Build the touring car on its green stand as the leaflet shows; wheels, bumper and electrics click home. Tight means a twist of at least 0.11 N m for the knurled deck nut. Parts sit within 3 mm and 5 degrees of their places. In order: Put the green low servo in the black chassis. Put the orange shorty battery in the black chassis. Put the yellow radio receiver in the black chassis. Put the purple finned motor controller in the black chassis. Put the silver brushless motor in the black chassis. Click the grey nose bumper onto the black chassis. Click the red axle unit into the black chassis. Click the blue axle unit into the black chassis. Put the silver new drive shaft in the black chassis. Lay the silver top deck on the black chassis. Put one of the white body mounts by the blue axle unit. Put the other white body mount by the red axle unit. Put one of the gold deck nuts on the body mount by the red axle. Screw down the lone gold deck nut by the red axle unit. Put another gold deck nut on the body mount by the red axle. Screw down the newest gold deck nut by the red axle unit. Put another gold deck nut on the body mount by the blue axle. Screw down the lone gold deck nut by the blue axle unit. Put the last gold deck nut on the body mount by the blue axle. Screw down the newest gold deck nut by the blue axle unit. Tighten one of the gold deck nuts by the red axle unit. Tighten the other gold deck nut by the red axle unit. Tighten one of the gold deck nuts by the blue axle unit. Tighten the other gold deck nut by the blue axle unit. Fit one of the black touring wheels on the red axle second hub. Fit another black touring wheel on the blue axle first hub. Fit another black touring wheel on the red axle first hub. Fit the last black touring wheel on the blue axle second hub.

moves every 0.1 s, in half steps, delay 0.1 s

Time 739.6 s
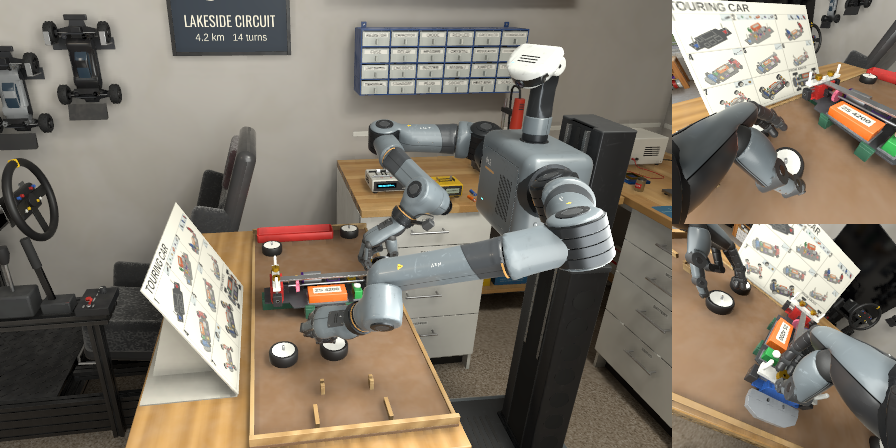C524 R525658521500600499400500495008t514534622i525558623m506561623r486543556e533597614 L498670472507582556599499488078t517501623i528406625m506406625r487460566e596590427

R496500501500520502500
R495500503500516500500
R495500503500514500500t510531486
R495502503500514500500
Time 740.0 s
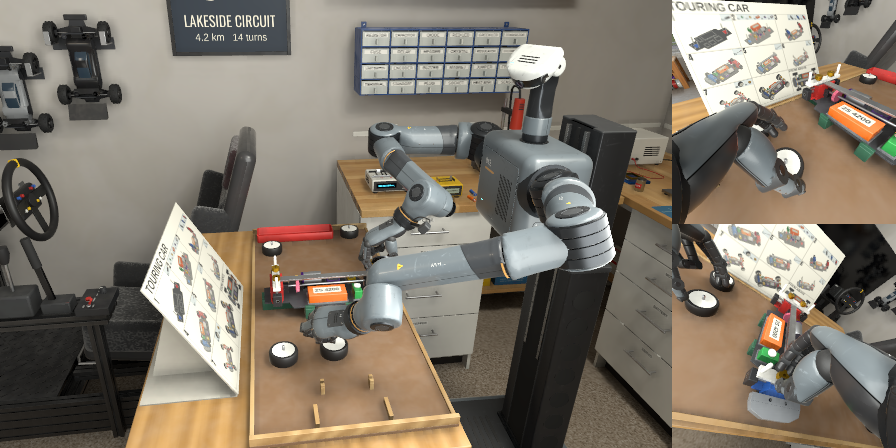C524 R525658521500600499400500510008t514534622i525558623m506561623r486543556e532598609 L497670472507582556599499488078t517501623i528406625m506406625r487460566e596590427

R495500503500516500500
R496500501502516500500 L500500500
R500500502500498500500t511531486
R500500502 L498500502
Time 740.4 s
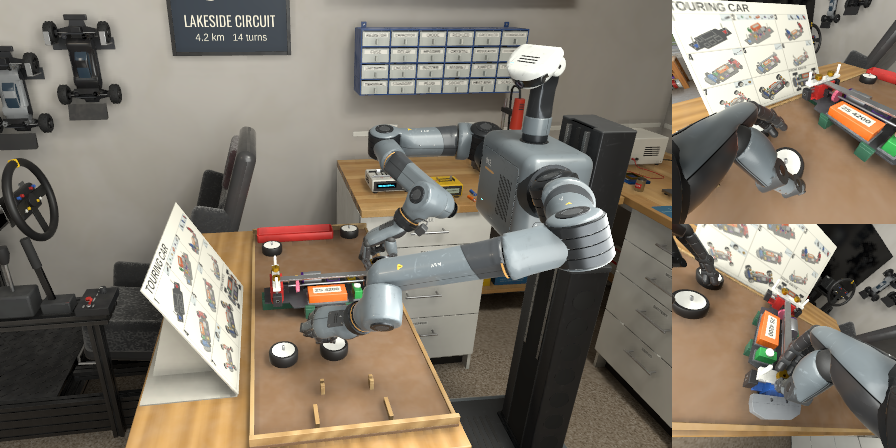C524 R525658521500600499402500518009t515534622i525558623m506561623r486543556e532599606 L497670472507582556599499488078t517501623i528406625m506406625r487460566e596590427

hold
hold
hold
R498502502500510500500 L500500500
